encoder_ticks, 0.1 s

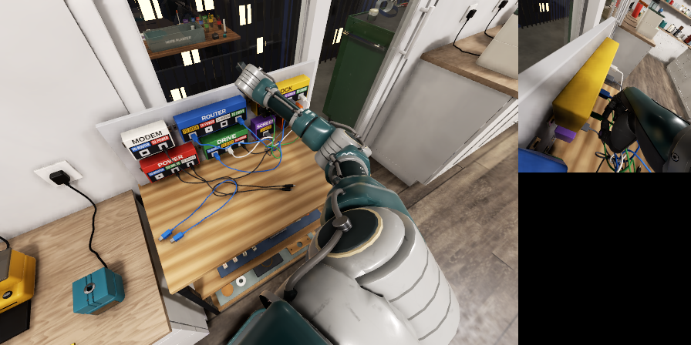R joints 39 54 -23 75 18 -101 104, 536 -566 177, 21 -6 -98, -30 -95 -1, 0, tips 15 38 107, 19 52 109, 7 45 63, -10 43 56, -22 41 51. Torso joints 757. Base. Head -46 52. Camera 96 -57 673, 44 -44 -78, -72 -70 0
2486,2664,1790,2906,2255,903,3236,0,15,38,107,19,52,109,7,45,63,-10,43,56,-22,41,51,757,0,0,2048,1527,2635

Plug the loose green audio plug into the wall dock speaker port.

2490,2662,1791,2906,2254,907,3235,0,19,55,96,23,35,97,7,44,63,-10,43,56,-22,41,51,757,0,0,2049,1527,2635
